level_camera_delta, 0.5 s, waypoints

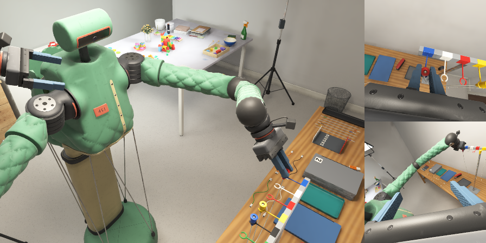R -344 364 697, 84 39 38, 34 18 -92, 110. L 311 628 575, 53 73 -43, -64 0 -77, 18. Camera 2061, 0 61 79, 100 0 0

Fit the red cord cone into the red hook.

R500500500500500500500 L495481506500500500492
